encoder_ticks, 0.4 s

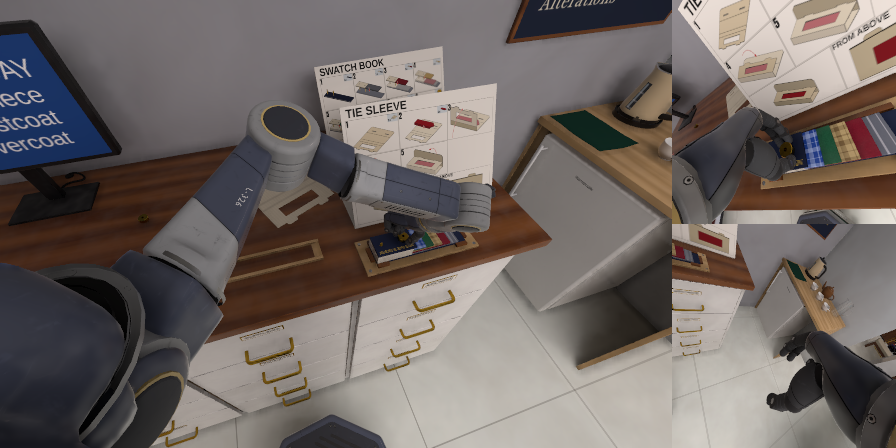R joints 13 104 77 122 -78 -114 -120, 251 -452 239, 0 0 -100, 99 -17 0, 63, tips 15 8 124, 24 85 125, 6 86 125, -10 40 66, -21 39 60. L joints -3 90 -111 67 67 -91 126, 552 27 61, 0 0 -100, -60 -80 0, 18, tips 15 -30 124, 23 -62 125, 6 -64 125, -9 -40 60, -21 -40 54. Torso joints 757. Base. Head 21 50. Camera 106 26 603, 60 23 -77, 36 -93 0
2200,3236,2921,3438,1164,747,680,63,15,8,124,24,85,125,6,86,125,-10,40,66,-21,39,60,2018,3067,783,2806,2812,1009,3480,18,15,-30,124,23,-62,125,6,-64,125,-9,-40,60,-21,-40,54,757,0,0,2048,2287,2618

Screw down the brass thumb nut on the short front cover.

2200,3233,2925,3440,1167,750,679,62,15,7,124,24,86,125,7,86,125,-10,40,66,-21,39,60,2210,3127,725,3045,2673,1378,3106,3,16,-42,120,23,-54,123,6,-58,123,-10,-41,56,-21,-41,52,758,0,0,2048,2288,2617
